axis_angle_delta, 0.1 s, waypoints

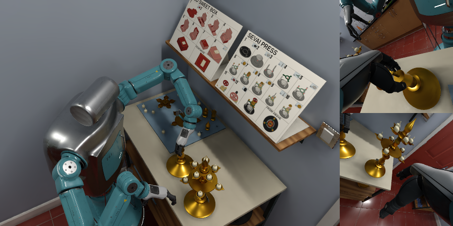R 462 -194 248, 0 0 -100, 90 43 0, 96, tips 15 -12 123, 21 106 124, 4 106 125. L 450 171 151, -1 1 -100, 10 100 1, 36, tips 15 -21 124, 24 -73 126, 6 -72 125. Base. Camera 697 -719 1347, -23 67 -71, 95 32 -1

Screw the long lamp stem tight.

right position: 0.0 0.0 0.0; rotation: -0.26 -0.75 -0.60 0.1
left position: -0.1 -0.1 0.1; rotation: -0.01 -0.02 1.00 29.4; gripper: 3.5; thumb: 0.1 0.0 0.0; index: 0.0 0.1 -0.1; middle: 0.0 0.1 0.0
base: 0.0 0.0 0.0
